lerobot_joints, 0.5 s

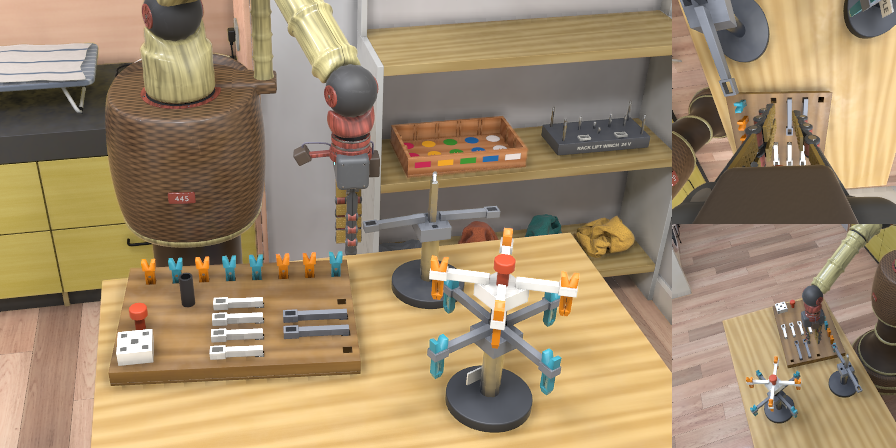R joints -29 37 20 66 0 58 -63, 662 348 191, 0 0 -100, 100 4 0, 27. Torso joints 276. Camera 1973 252 1059, -84 5 -54, 6 100 0
{"j1.pos": -28.9, "j2.pos": 36.6, "j3.pos": 19.6, "j4.pos": 65.7, "j5.pos": -0.1, "j6.pos": 58.0, "j7.pos": -63.2, "grip.pos": 21, "t1.pos": 275.7}

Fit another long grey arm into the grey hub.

{"j1.pos": -26.5, "j2.pos": 41.5, "j3.pos": 22.5, "j4.pos": 65.0, "j5.pos": 0.0, "j6.pos": 50.4, "j7.pos": -64.2, "grip.pos": 21, "t1.pos": 275.7}
